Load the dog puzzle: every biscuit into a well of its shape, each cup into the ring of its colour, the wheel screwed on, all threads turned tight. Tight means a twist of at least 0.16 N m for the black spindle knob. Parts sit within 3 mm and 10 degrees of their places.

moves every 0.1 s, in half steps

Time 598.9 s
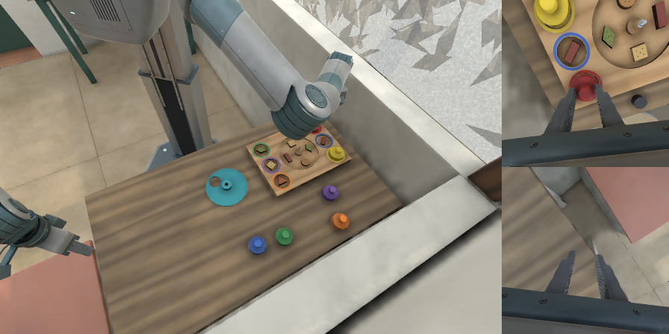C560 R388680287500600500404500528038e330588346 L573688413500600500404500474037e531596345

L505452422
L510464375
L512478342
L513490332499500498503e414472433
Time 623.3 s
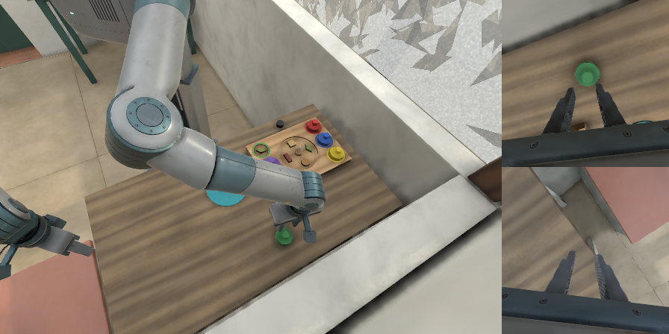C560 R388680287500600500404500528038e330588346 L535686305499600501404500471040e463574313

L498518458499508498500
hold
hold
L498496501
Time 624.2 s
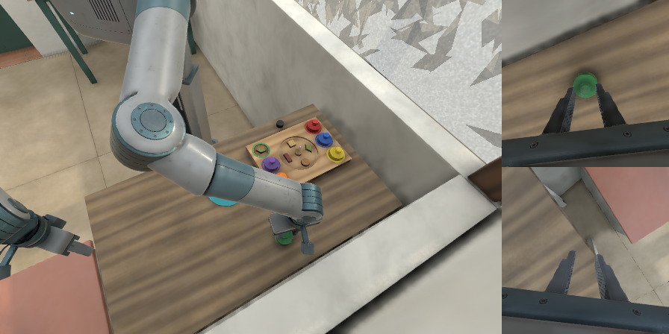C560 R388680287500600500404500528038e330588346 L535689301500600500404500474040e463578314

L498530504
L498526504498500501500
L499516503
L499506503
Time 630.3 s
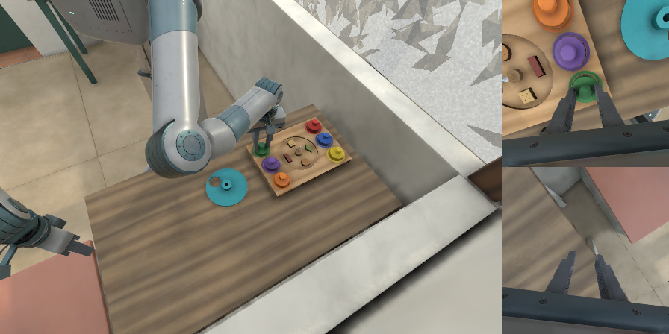C560 R388680287500600500404500528038e331588346 L518689384500600500404500474037e470598319

L493462497500502500500
L470456470500510500500
L444462439500520500500
L418480411500528500500
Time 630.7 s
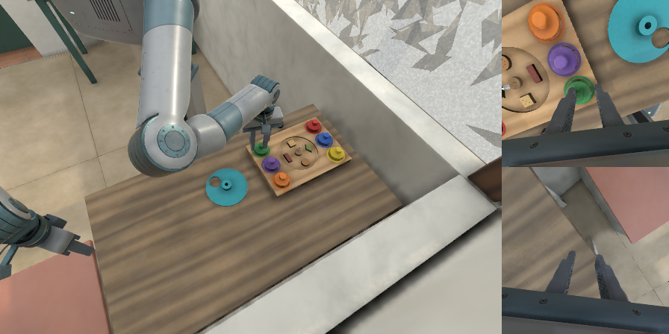C560 R388680287500600500404500528038e331588346 L513684378500600500402500480037e464592317

L407496398500530500516
L402512394500532500500e313466522
L404522393500532500500e320476537
L405530395500532500500
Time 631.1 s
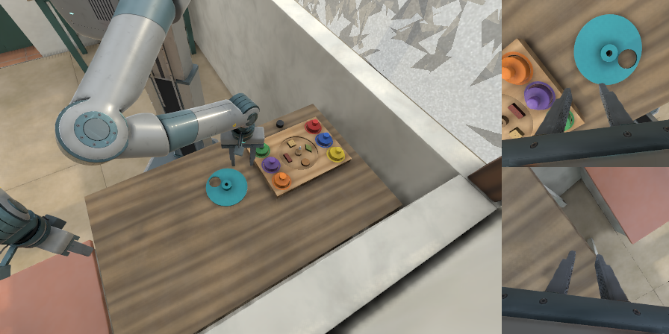C560 R388680287500600500404500528038e331588346 L498686360500600501400500497053e436585319

L410536402498530501500
L426536419498524501500
L448534444498518501500
L470522470499512498500
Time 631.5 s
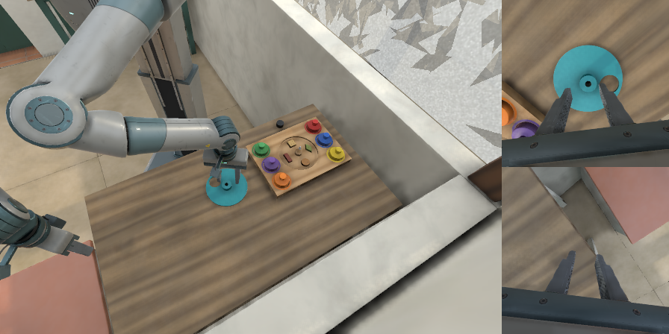C560 R388680287500600500404500528038e331588346 L487692348500600500401500510053e419582324

hold
L495502496
L498498501498500501500
hold
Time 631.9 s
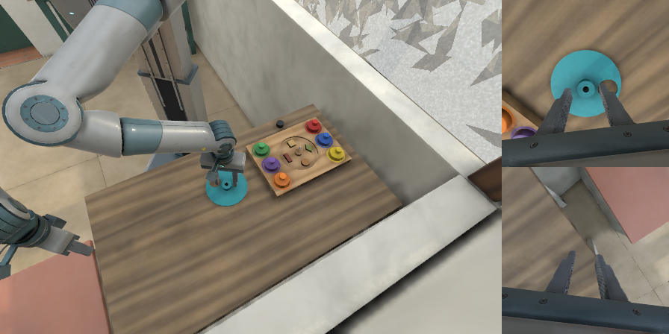C560 R388680287500600500404500528038e331588346 L486693347500600500401500512053e416582326

hold
hold
L499506503
L499516503
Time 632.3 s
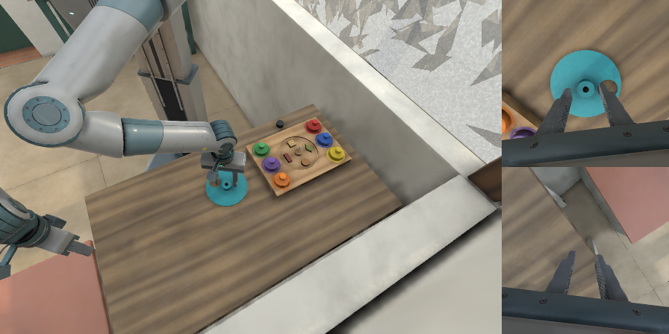C560 R388680287500600500404500528038e331588346 L486694347500600500401500512053e417582325

L499528503
L499532503
L499528503
L499518503
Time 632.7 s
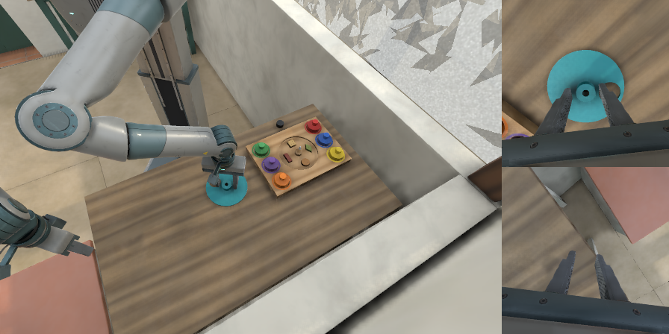C560 R388680287500600500404500528038e331588346 L486698347500600500401500512053e417586326

L499508503
hold
hold
hold
L499496503500500500478
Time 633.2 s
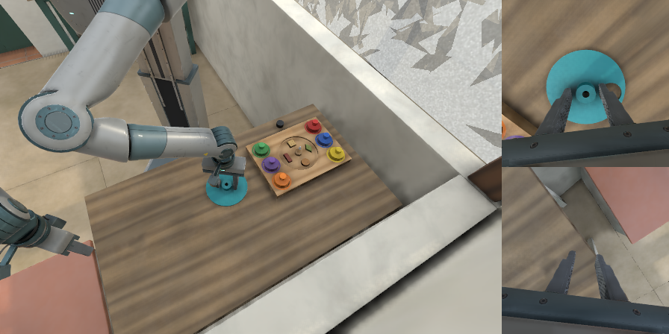C560 R388680287500600500404500528038e331588346 L486700347500600500401500512053e417587327

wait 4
L498496501500500500495
hold
hold
hold
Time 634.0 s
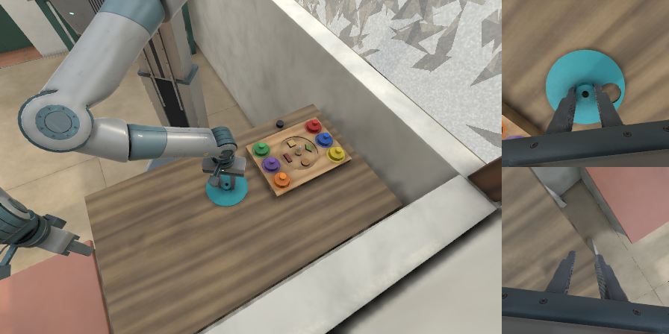C560 R388680287500600500404500528038e331588346 L486700347500600500401500512035e417587327

L504478507500496500500
L518458512500490500500
L547430526500478500500
L577412542500466500500
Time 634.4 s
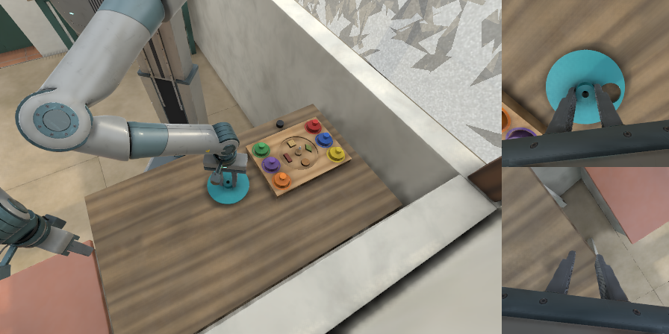C560 R388680287500600500404500528038e331588346 L488696347500600500400500509035e420585325

L605410555500458500500e625458445
L619418562500454500500e649462446
L628430568500452500500
L632442570500452500500
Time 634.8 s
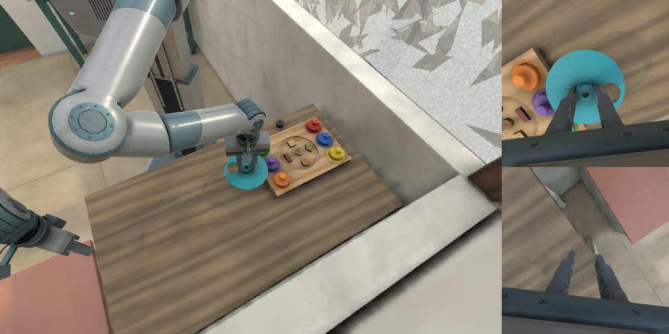C560 R388680287500600500404500528038e331588346 L506682357500600500401499483035e442579316

L637452574502452499500
L640460575502452499500
L641472576502452499500
L641484576500452500500
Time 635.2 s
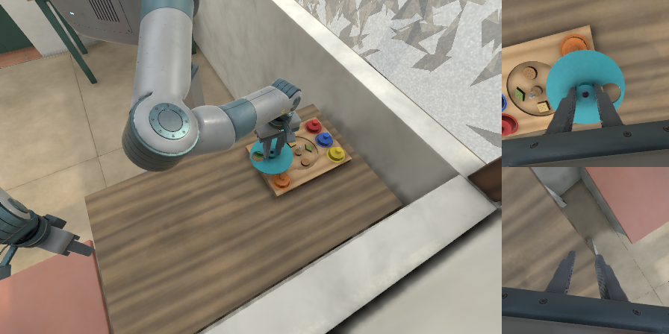C560 R388680287500600500404500528038e330588346 L528676368499600500409499458035e472578314

L640502575499452498500
L632518570499454498500
L606530557501462497500
L574532542502472499500
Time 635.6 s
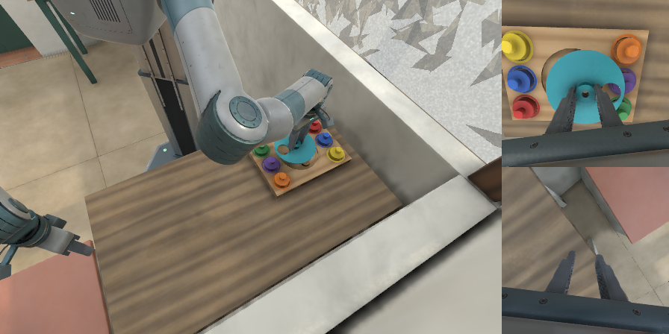C560 R388680287500600500404500528038e330588346 L550678379499600500423499436035e498580320

L540524524
L518510512499492498500
hold
hold
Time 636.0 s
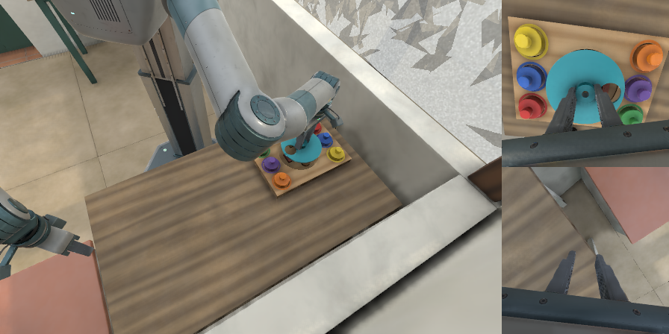C560 R388680287500600500404500528038e330588346 L555681382500600500428500431035e504582323

L498496504
hold
hold
hold
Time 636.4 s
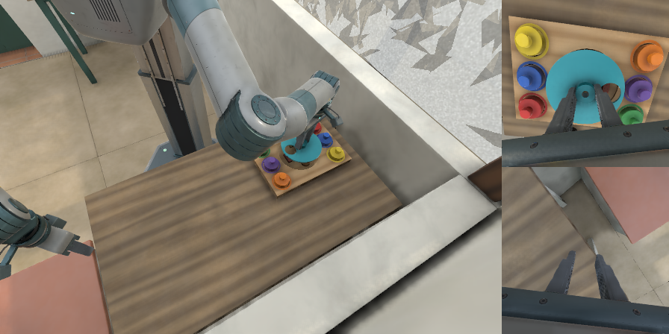C560 R388680287500600500404500528038e330588346 L555682382500600500428500431035e504583323

L497496502
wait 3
L498500501
L497506499
L497514499
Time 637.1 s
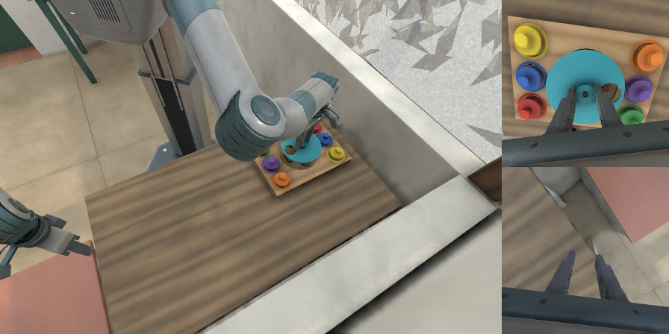C560 R388680287500600500404500528038e330588346 L555682382500600500428500431035e504583323

L497520502
L498520504
L499518503
L499510503
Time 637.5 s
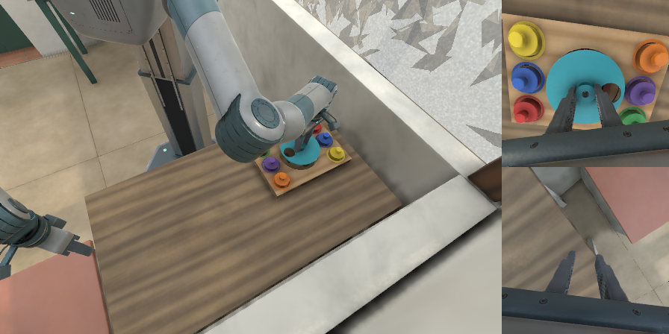C560 R388680287500600500404500528038e330588346 L554686382500600500428500431035e504585323

L499504503
hold
hold
hold
L498506501
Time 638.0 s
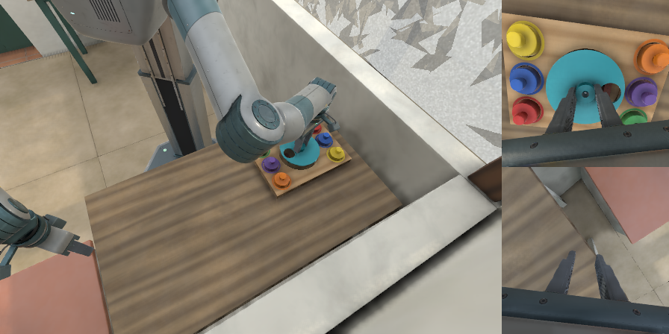C560 R388680287500600500404500528038e330588346 L555687382500600500428500431035e504586324

L498518501
L498522501
L498518504
L499510503
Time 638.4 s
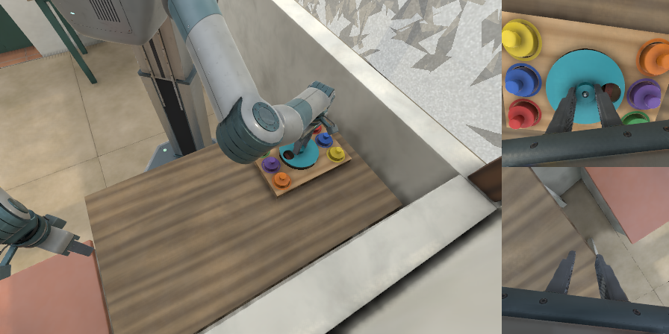C560 R388680287500600500404500528038e330588346 L555690381500600500428500431035e504588324

L499506503
hold
hold
hold
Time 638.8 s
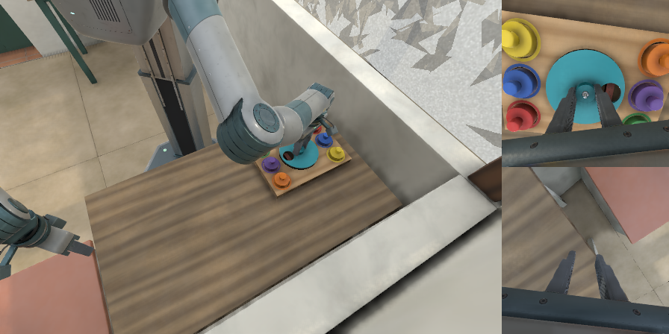C560 R388680287500600500404500528038e330588346 L555692381500600500428500431035e504589325

hold
L497496502500500500515
hold
hold
hold
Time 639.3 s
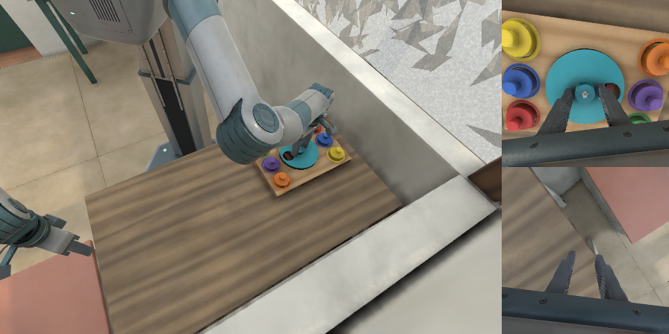C560 R388680287500600500404500528038e330588346 L554692381500600500428500431050e504589324

L499484503
L499462503
L492436524500496500500
L476416562500488500500
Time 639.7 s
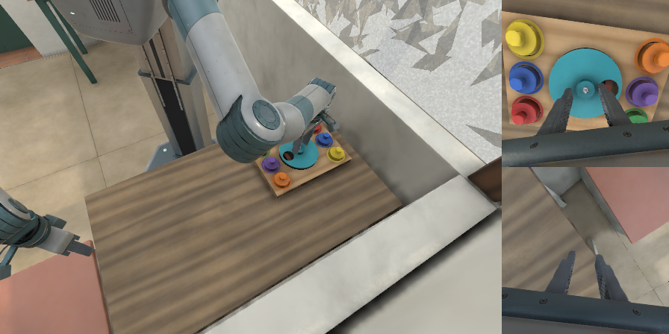C560 R388680287500600500404500528038e330588346 L554686383500600500428500430050e504586324

L459430604500480500500
L447472637500474500500
L441522653500472500497
L442558654500472500500e585584576
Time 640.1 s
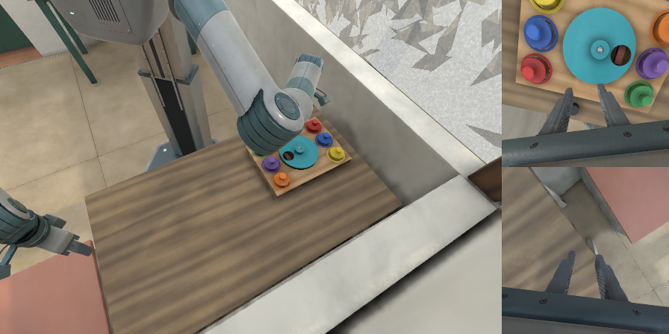C560 R388680287500600500404500528038e330588346 L546682403500600500439500421047e514587329

L449570636500476500500
L459562604501480502500e541588564
L472544569e509574542
L484524537e492550520
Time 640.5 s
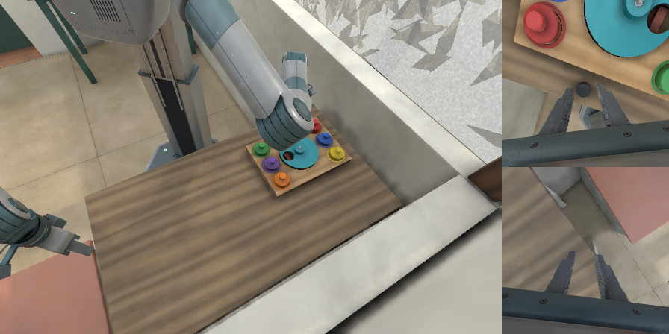C560 R388680287500600500404500528038e330588346 L540692419500600500447500415047e523601340

hold
L494502506500498500500
L498498504
hold
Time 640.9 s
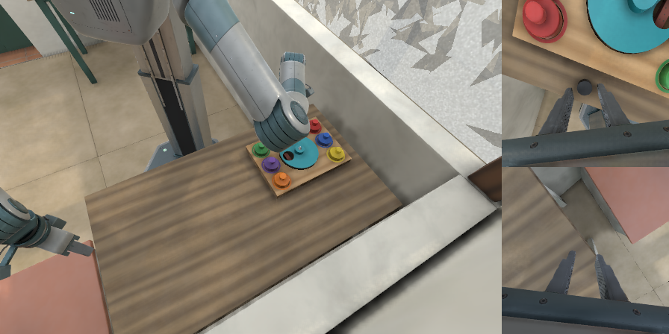C560 R388680287500600500404500528038e331588346 L539693420500600500448500415047e522604342

hold
hold
L499506503e465536495
L499518503e438570498
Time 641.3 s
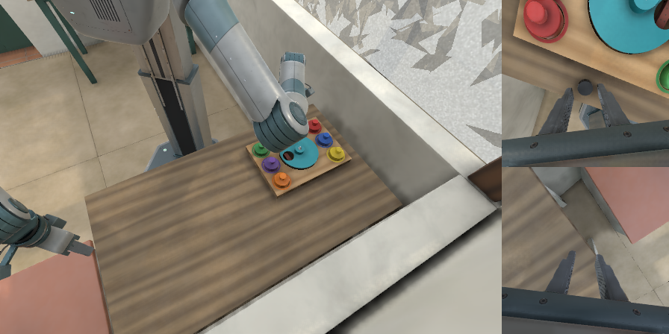C560 R388680287500600500404500528038e331588346 L540694421500600500448500415047e522605342

L498532504e425588503
L498536504e426586509
L497530502e445562508
L498518504e463538506
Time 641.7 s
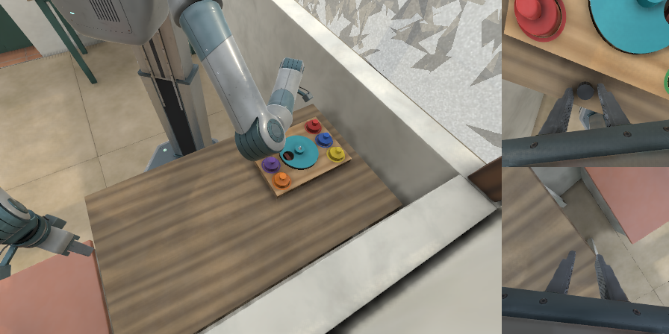C560 R388680287500600500404500528038e330588346 L540699421500600500448500415047e511618343

L499508503
hold
hold
hold
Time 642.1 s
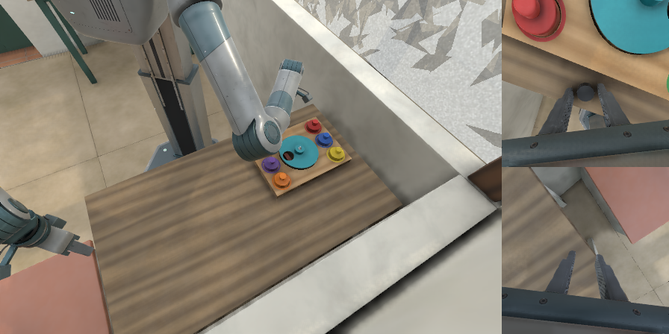C560 R388680287500600500404500528038e331588346 L540700421500600500448500415047e509620344

L498498501502500499480
hold
hold
L498496504
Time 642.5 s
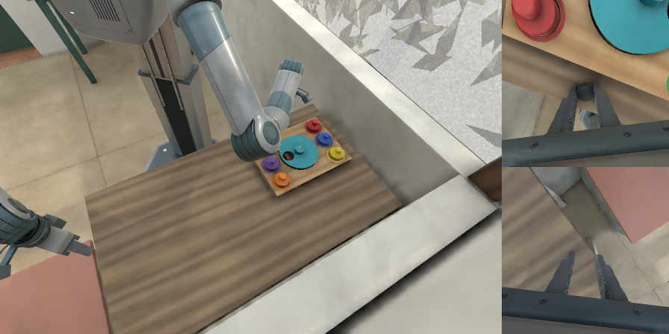C560 R388680287500600500404500528038e331588346 L540700421500600501448501415031e509620343

L498496504500500500494
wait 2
L501476497500488500500
L505454487500472500500
L518426452499440498500
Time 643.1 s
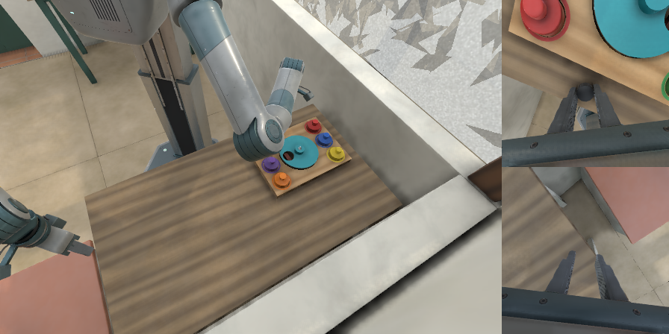C560 R388680287500600500404500528038e331588346 L540698420500600501452501412031e510617342

L531410417497412499500e526354427
L541410386497392499500e512324417
L545420371498384501500e494322422
L551438364500384500500
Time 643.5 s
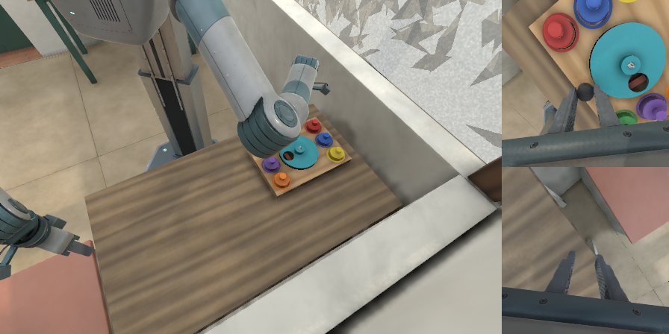C560 R388680287500600500404500528038e331588346 L546685404500600500503500400031e513593331

L551454364500386500500
L544478383499402498500
L535502412499422498500
L520512448499448498500
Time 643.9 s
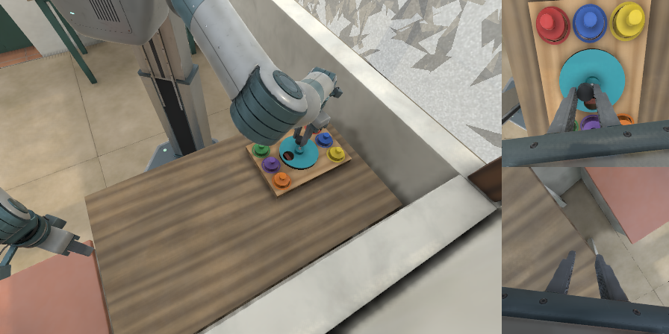C560 R388680287500600500404500528038e330588346 L553680385499600501556501417031e511572324

L509510474
L503502491499488498500
hold
hold
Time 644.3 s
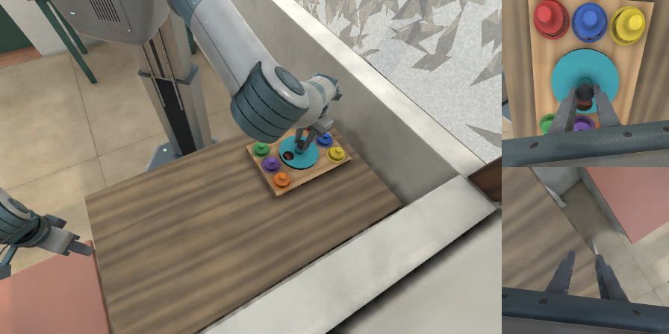C560 R388680287500600500404500528038e330588346 L555682381500600500566500425031e511570324

hold
L498502504
L498506504500506500500
L498508504500538500500
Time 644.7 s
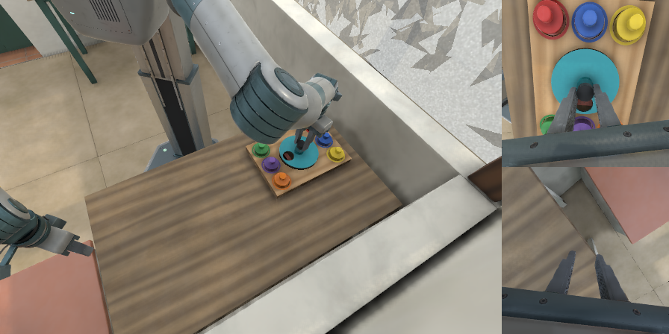C560 R388680287500600500404500528038e330588346 L554683381500600500564500423031e511571324

L498508504500578500500
L498506504500616500500e453574491
L498506504500638500500
L498502504500650500500
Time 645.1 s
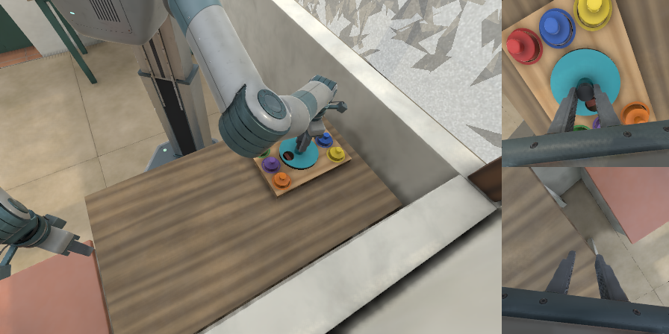C560 R388680287500600500404500528038e330588346 L554685382500600500509500400031e506580323

L498500504500648500500
L498498504500610500500
hold
hold
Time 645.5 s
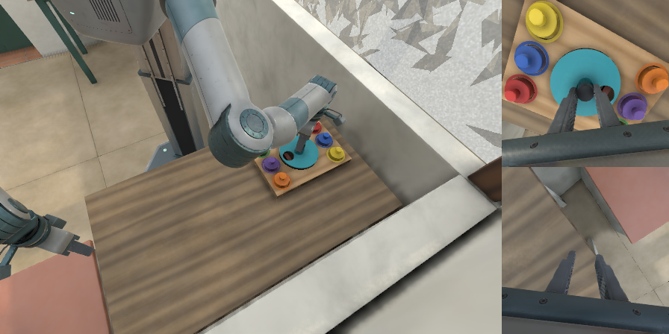C560 R388680287500600500404500528038e330588346 L554685382500600500453500412031e500590323

hold
hold
hold
L498500501500548500500e479534505
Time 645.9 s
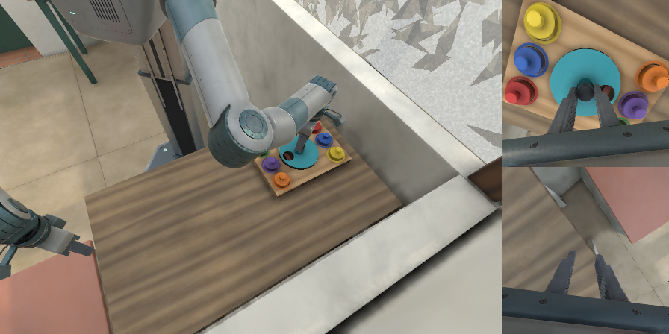C560 R388680287500600500404500528038e330588346 L554685382500600500452500412031e499591323

L498504501500594500500
L499506503500632500500
L499504503500644500500e450596526
L499502503500650500500
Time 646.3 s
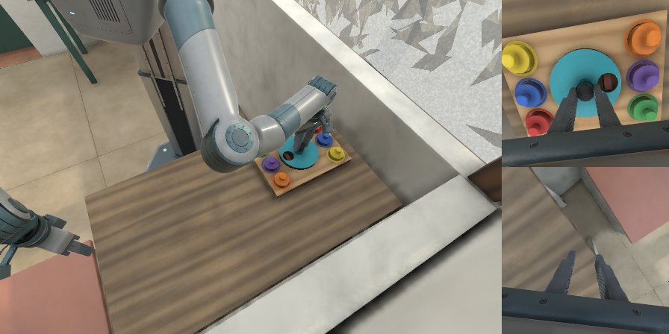C560 R388680287500600500404500528038e330588346 L554686382500600500407500463031e494601326

L499502503500652500500
L499502503500652500500
L499502503500652500500e456600549
L498502501500652500500
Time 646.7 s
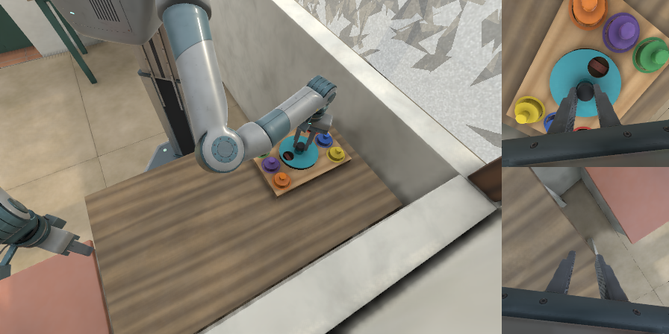C560 R388680287500600500404500528038e330588346 L555686382500600500410500544031e487616332

L498502501500652500500
L498502501500654500500e461598572
L498502501500654500500
L498502501502654499500
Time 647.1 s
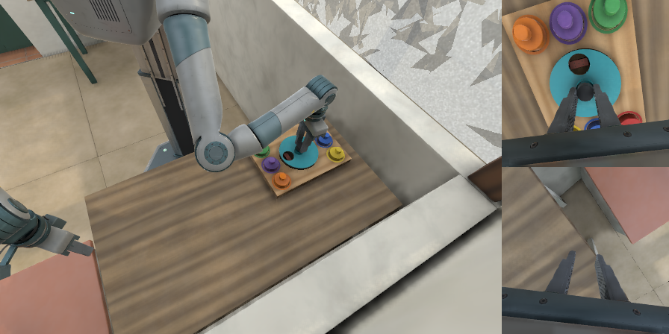C560 R388680287500600500404500528038e331588346 L555686382500600500473500596031e482632342

L498502501502652499500e474592594
L498502501502652499500
L498502501500652500500e487574591
L498502501500654500500e491546562
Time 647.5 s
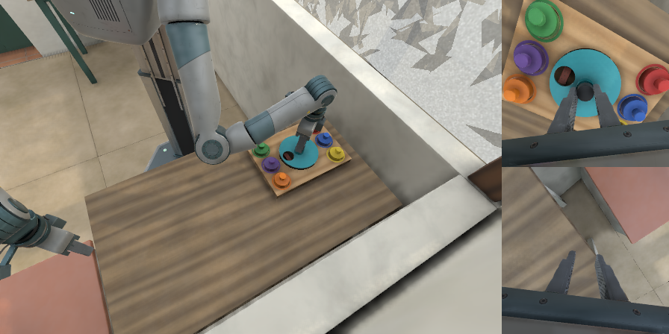C560 R388680287500600500404500528038e331588346 L555686381500600500544500590031e479646357

L498502501500654500500e492524532
L498502501502652499500e493510512
L497502502502652499500e494504502
L497502502502652499500e493502500
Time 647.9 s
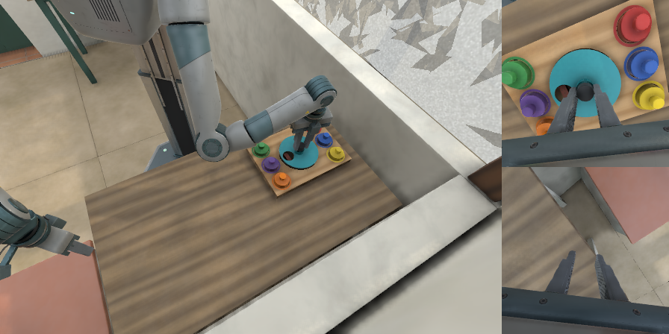C560 R388680287500600500404500528038e331588346 L555686381500600500599500516031e479649361

L497502502500646500500e493500497
L497502502500606500500
L498502501500560500500e493498497
hold
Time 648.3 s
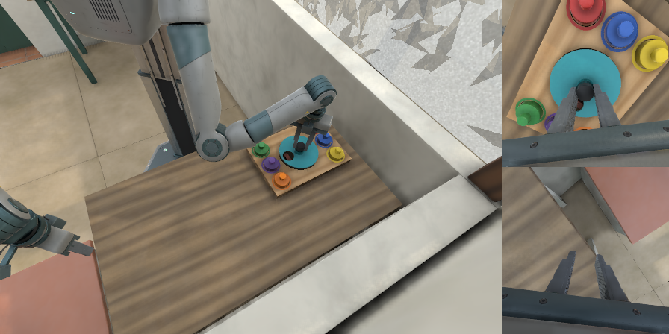C560 R388680287500600500404500528038e331588346 L554686381500600500592500462031e479649361

L498502501500508500500
hold
hold
hold
L498502501500500500512
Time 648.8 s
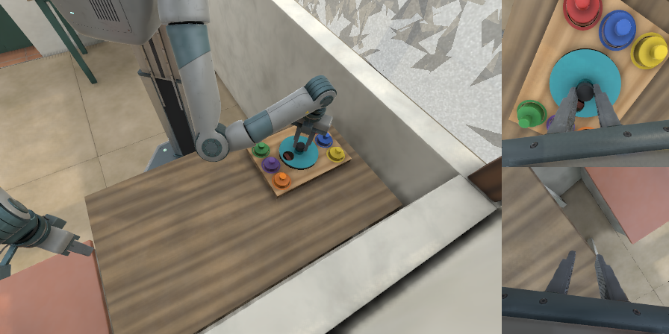C560 R388680287500600500404500528038e331588346 L554686381500600500591500460031e478649361

hold
hold
hold
L499494503500472500500
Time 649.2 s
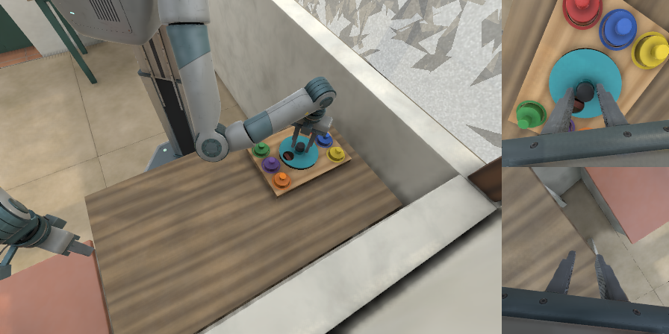C560 R388680287500600500404500528038e331588346 L554687381500600500591500459043e478649361

L499494503500426500500
L499496503500382500500
L499496503500356500500
L499496503500348500500
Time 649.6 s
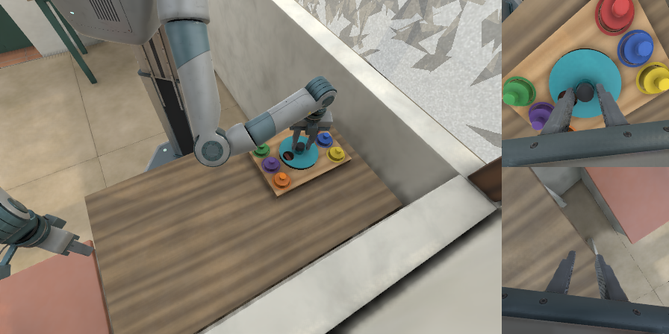C560 R388680287500600500404500528038e331588346 L555686381500600500600500499043e479641351

L498496504500344500500
L496496505500344500500
L495496503501342502500
L497496502501342502500
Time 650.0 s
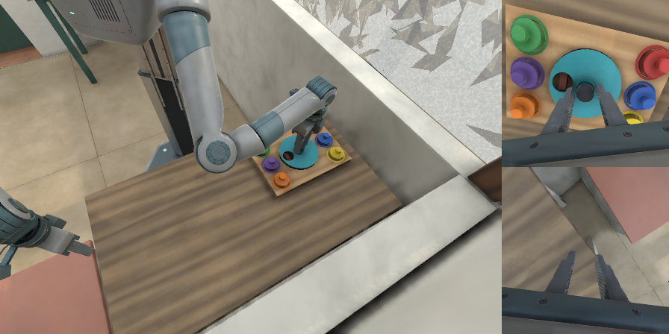C560 R388680287500600500404500528038e331588346 L554686382500600499558501582043e484625337

L498496501503342501500
L499496503502342499500
L497496502502342499500
L498496504500342500500
